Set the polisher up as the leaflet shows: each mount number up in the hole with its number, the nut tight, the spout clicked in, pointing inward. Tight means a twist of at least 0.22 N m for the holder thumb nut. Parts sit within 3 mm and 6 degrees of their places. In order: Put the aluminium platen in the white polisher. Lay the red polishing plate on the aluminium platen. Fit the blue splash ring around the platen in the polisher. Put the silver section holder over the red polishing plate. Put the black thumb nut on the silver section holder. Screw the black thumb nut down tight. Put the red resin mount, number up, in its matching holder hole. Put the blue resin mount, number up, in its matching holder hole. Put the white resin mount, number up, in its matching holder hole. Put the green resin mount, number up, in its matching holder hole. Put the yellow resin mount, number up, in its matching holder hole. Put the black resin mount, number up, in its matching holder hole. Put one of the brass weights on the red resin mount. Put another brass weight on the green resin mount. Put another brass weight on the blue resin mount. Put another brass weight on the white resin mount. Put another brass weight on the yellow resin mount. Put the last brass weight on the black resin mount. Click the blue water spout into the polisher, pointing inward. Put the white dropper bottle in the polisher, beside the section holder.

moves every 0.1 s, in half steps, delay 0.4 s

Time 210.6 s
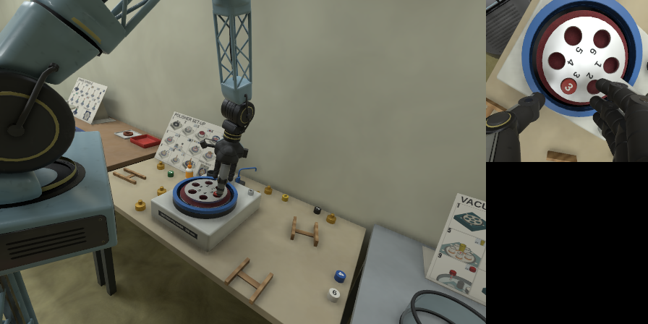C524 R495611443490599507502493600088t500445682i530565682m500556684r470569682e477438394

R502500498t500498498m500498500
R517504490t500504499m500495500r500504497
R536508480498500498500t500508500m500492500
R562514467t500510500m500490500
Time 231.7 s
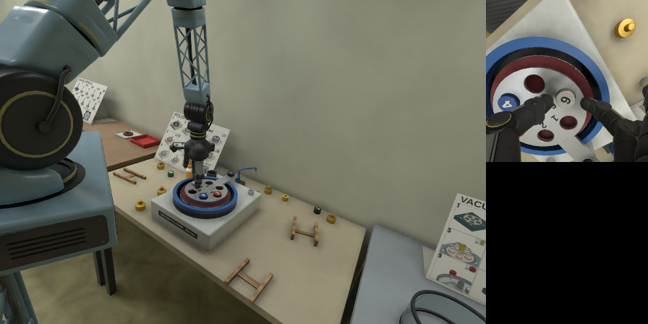C524 R468621461501600502468498595041t500467676i530617663m500531678r470617664e453445417

R476494540500474500500t500499500i500505496r500504497
R463508558500466500500
R454520569498462500500i500502498
R449526577500460502500
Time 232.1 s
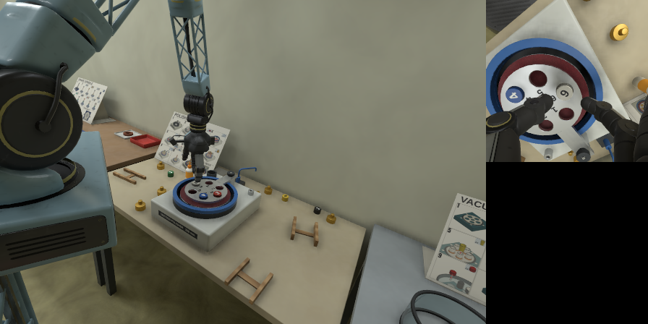C524 R467613462501600502463498593042t500466676i530621660m500532678r470622660e451440413

R449528579500460502500
R449530579502460500500
R449532581502460500500
R447532583502458500500
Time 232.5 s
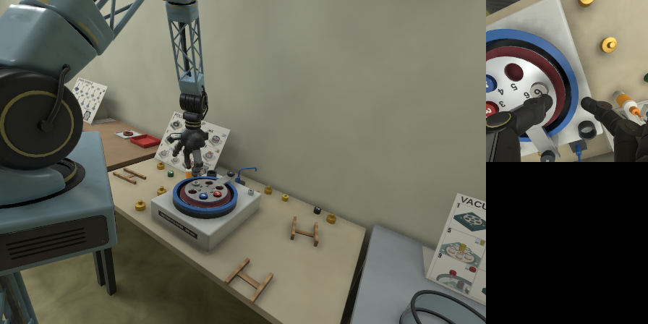C524 R460615473500600502442499582043t500466676i530624657m500532678r470624658e449443417

R449532581500458502500
R447532581500460502500
R447532581502460500500e485558545
R447532581502460500500e481560542
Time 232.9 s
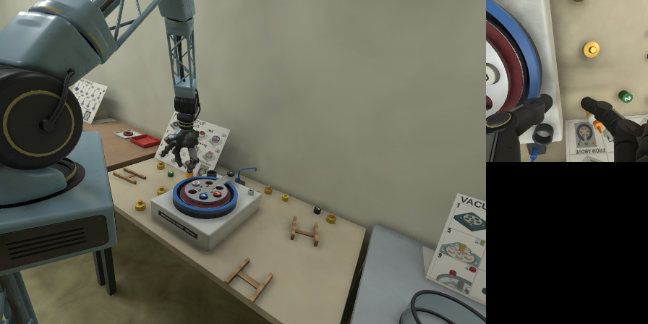C524 R448622492499600502420498559043t500466676i530624657m500532678r470624658e448456428

R445532580502460500500e485564543
R449532579502460502500e490568539
R451532577502462502500e490568537
R457526566502468500500
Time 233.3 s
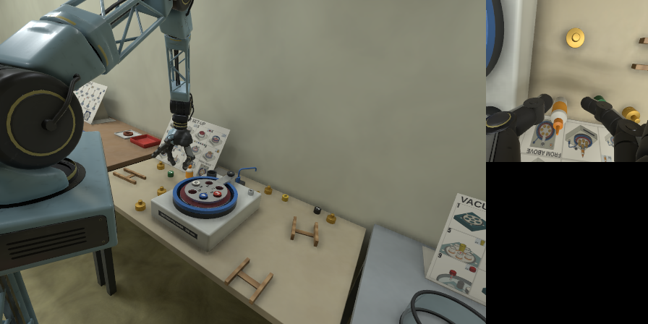C524 R437629508498600501406498534043t500466676i530624657m500532678r470624658e446468437

R466518551502476500500
R481512530502484500500
hold
hold
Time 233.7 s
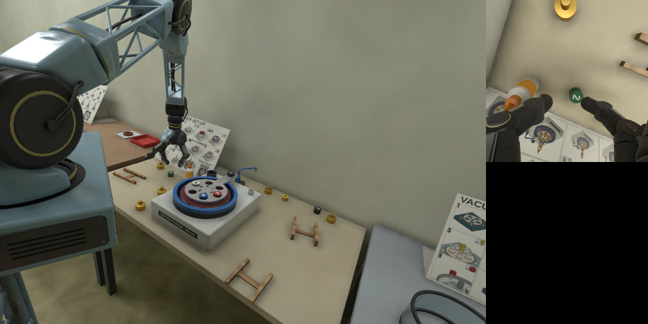C524 R428635522497600500401497511043t500466676i530624657m500532678r470624658e444479443

hold
R500498500
R500502500
R496520498
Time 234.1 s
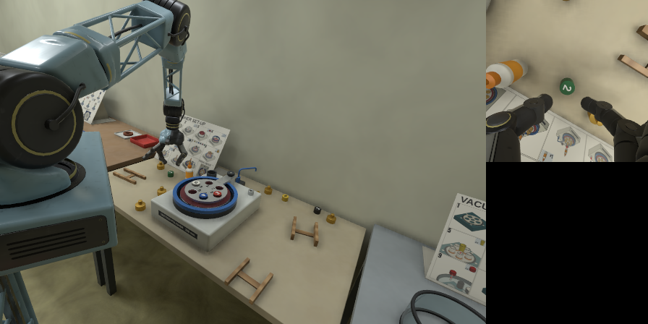C524 R425637527497600500400497502043t500466676i530624657m500532678r470624658e443485447

R494542495
R494556495
R498556498t500502500m500499500
R500544498t500505500m500495500
R502530498m500492500
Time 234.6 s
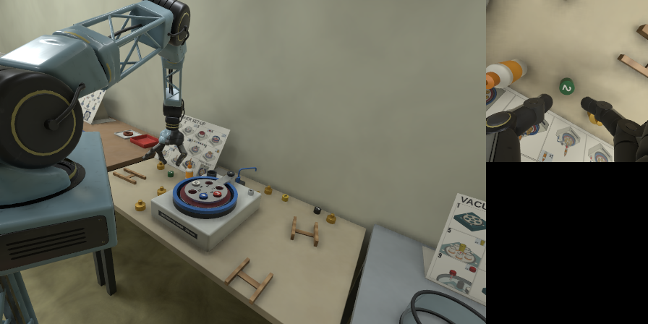C524 R424639527497600500400497502043t500466676i530624657m500532678r470624658e442488448

R500514500t500505500m500496500
Rt500505500m500496500
Rt500505500m500496500
Rt500502499m500497499
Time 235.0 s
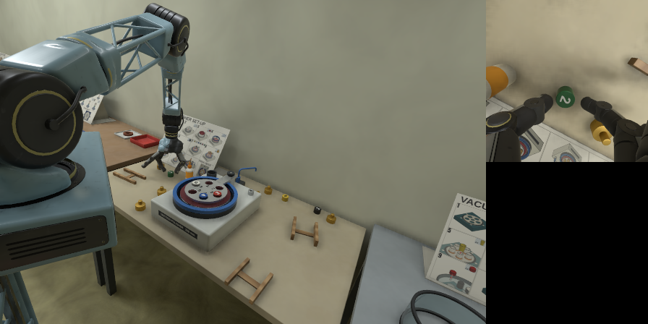C524 R424649526497600500400497502041t500467676i530624657m500531678r470624658e442494450

Rt500510497i500496504m500485495r500498501
Rt500518493i500493506m500473489r500495504
Rt500522491i500493506m500467485r500492507
R502488500i500492506r500493506
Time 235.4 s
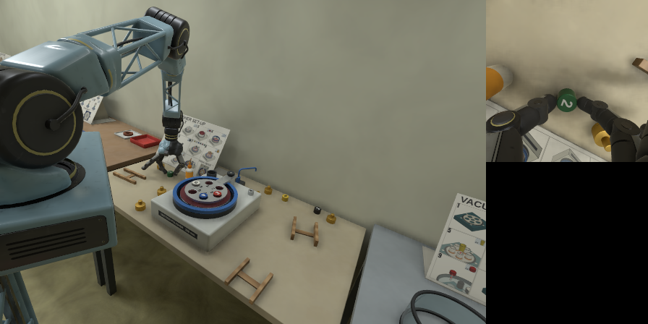C524 R424650526497600500400497502029t500473676i530624657m500525678r470624658e442495451

R502468500t500522492i500492506m500468486r500494504
R502440496500504500500i500492506r500495504
R507414491500512500500i500492505r500497502
R521400478500518500500t500521492i500492505
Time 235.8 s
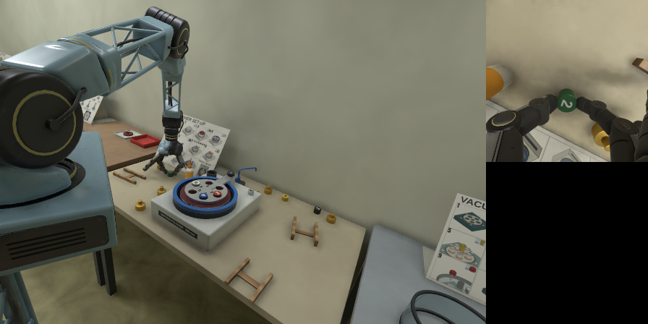C524 R424650526497600500400497502025t500474675i530618663m500523677r470615665e442495451

R538400462500524500500
R556418444498526502500t500520492i500493504r500499501
R572436431498526502500
R579456422498524500500
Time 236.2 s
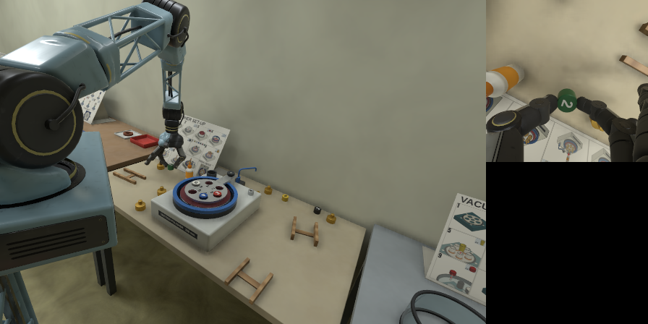C524 R425637526497600501400497507025t500475675i530608670m500523677r470608670e442487447

R584470417498522500500i500496502m500469486
R584478415498520500500
R586482417498520500500
R586482417498520500500i500498501r500502499
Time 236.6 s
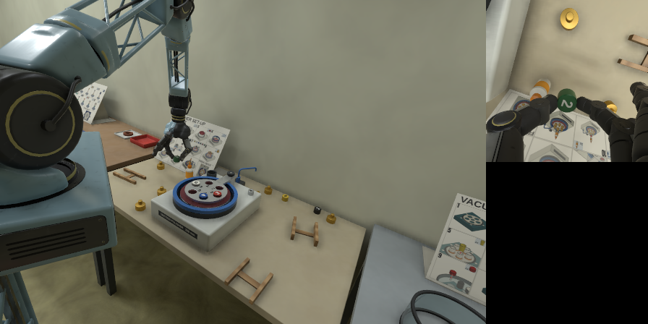C524 R439621512497600502403497526025t500475675i530601674m500523677r470607671e449465435

R584482417498520502500e535460452
R586482415500520502500e536460450
R584482417500520500500e538464448
R584482415498522500500e540468448
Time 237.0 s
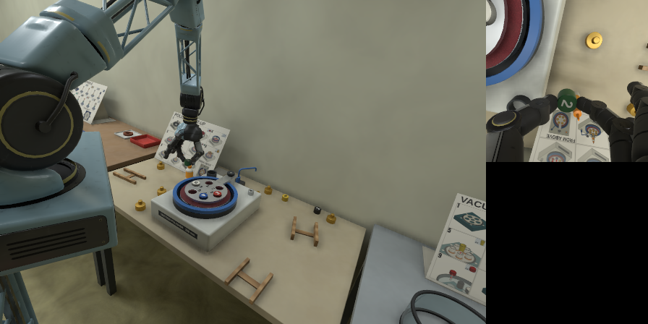C524 R455617496497600502408497539025t500475675i530598675m500523677r470606672e457456425

R584482417498522500500
R583484419498520500500
R579484420500518500500
R570486433500516500500
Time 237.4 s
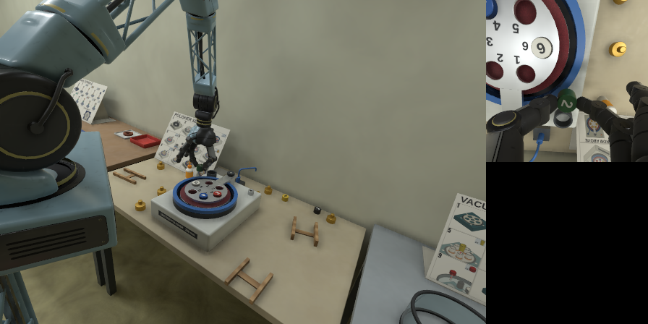C524 R472614479497600503415496552025t500475675i530597676m500523677r470608671e465448414

R552488447498512500500
R530494469498508500500
R513496487
hold
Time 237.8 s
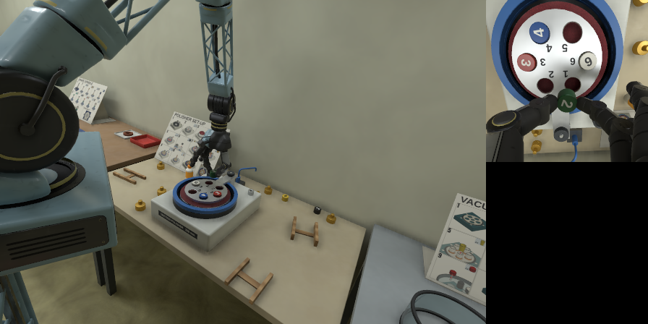C524 R487611465498600503421496562025t500475675i530597676m500523677r470608670e471444406

hold
hold
R500520500
R502538498
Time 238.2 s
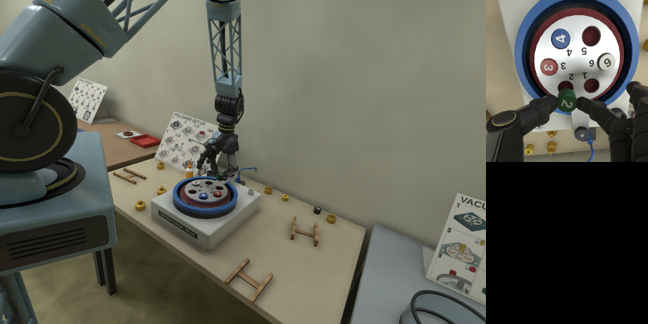C524 R492610459498600503425496565025t500475675i530597676m500523677r470608670e474442401

R502544500
R500536500
R498524498
R498520498
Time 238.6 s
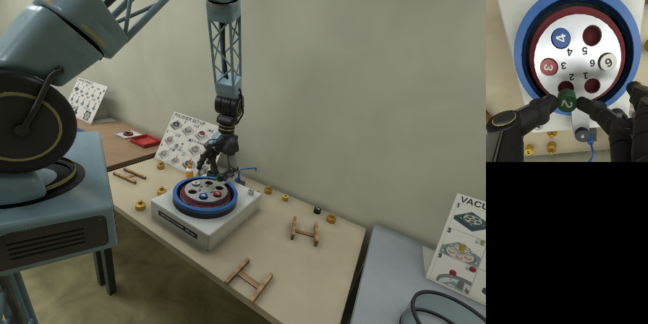C524 R492612459498600502425497565025t500475675i530597676m500523677r470608670e474442402

R500514500
R500512500
R500508500
hold
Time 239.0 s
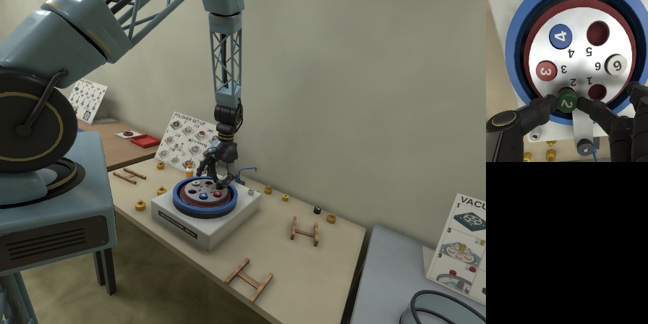C524 R492619459498600502425497566025t500475675i530597676m500523677r470608670e477447406

hold
hold
Rt500510497m500483495
R500498500t500501500m500499500
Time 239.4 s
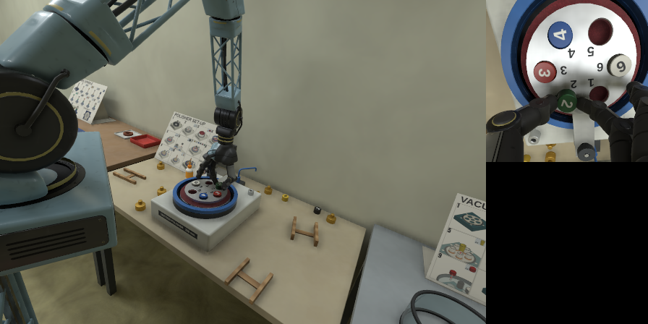C524 R492621460498600502425497565025t500475675i530597676m500523677r470608670e477449408

R500496500t500499500m500501500
R500496500
R500496498t500499499m500500499
hold
Rt500496500m500503500
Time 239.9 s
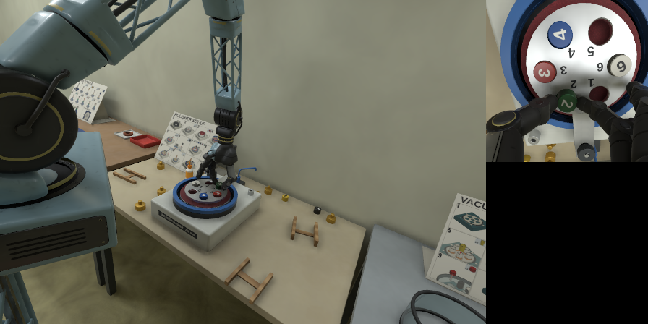C524 R492621460498600502424497565028t500474675i530597676m500525678r470608670e477449407

R500498500t500495500m500504500
Rt500496500
Ri500513492r500508494
Rt500499500i500520488r500512491
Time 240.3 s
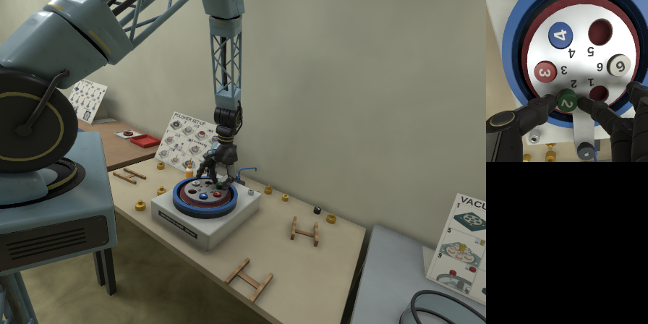C524 R492621459498600502425497565031t500472675i530597676m500526677r470608670e477449407

R500490500t500499501i500520487m500501501r500512490
R500470500i500515489r500509492
R502458500500498500500t500498501m500502501r500507494
R508458503502494498500t500498500i500505496m500502500
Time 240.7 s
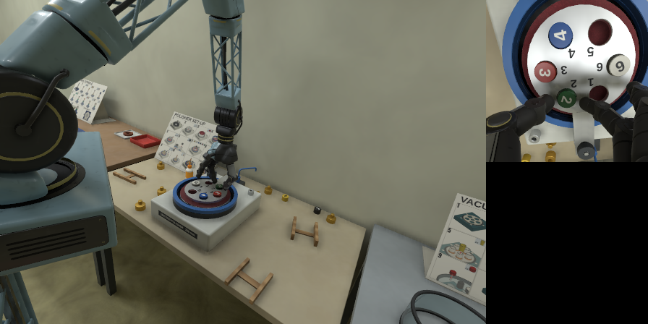C524 R492620459498600502425497565038t500468675i530599675m500530677r470609670e477449407

R527472511502488498500i500505496
R554486522502482498500i500505496
R581500533504476498500i500504496
R598510539506472497500i500503497
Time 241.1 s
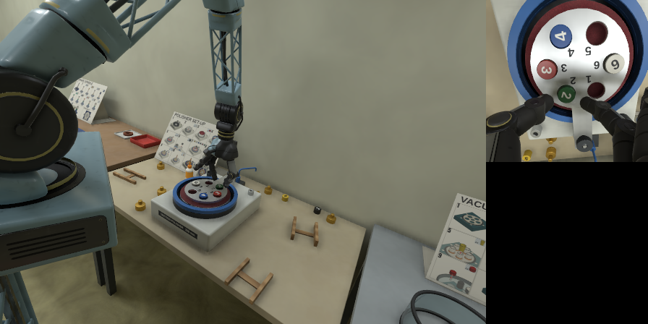C524 R492615459498600503424497565041t500467676i530618663m500531678r470622659e476445404

R606514544506472497500e563544495
R608516542506472497500e565550495
R608518544506474497500e567556491
R608520542508474497500
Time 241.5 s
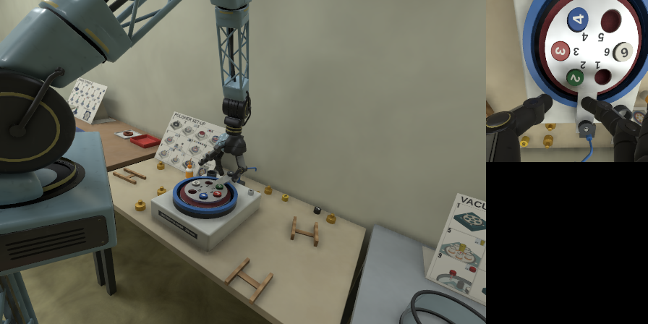C524 R504612465499600505416496554044t500465676i530623659m500532678r470624657e485448400

R608520544508472497500
R606518544508472497500
R606520544508472497500
R606520544508474497500
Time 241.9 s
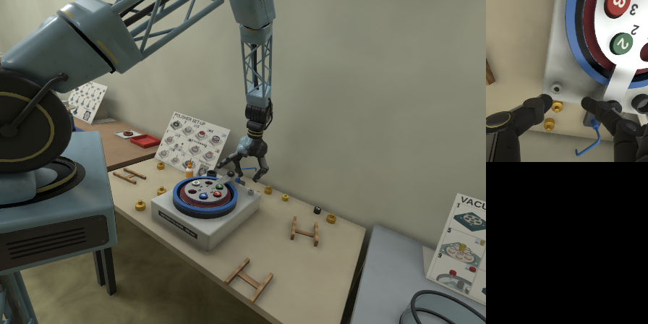C524 R523615472499600508408496538044t500465676i530624657m500533678r470624657e495456399

R606526544508472497500
R602532545508470497500
R594546544510470499500
R580558543510470499500
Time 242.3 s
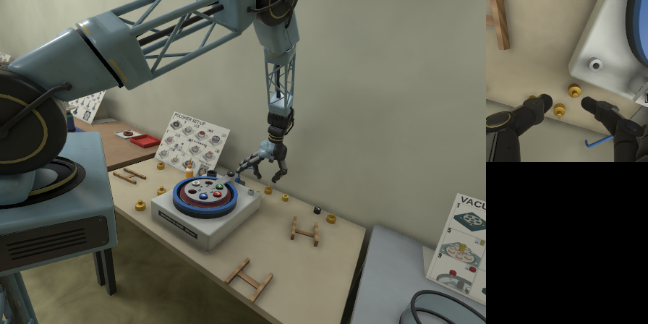C524 R545619482499599513402496519044t500465676i530625657m500533678r470624657e509471396

R557564534508474499500
R529556527506480499500
R510538515504488498500
R501516506504496498500
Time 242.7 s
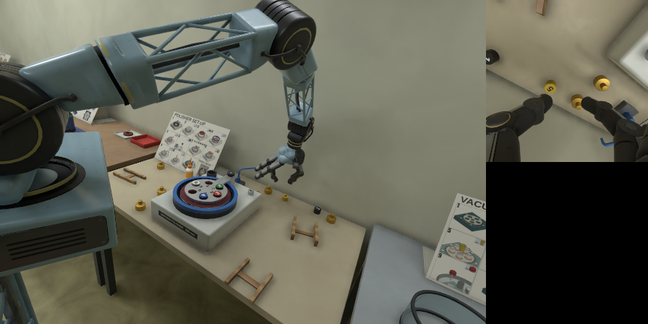C524 R565625491496598517400496498044t500465676i530625657m500533678r470624657e521492395

hold
R498498500
hold
hold
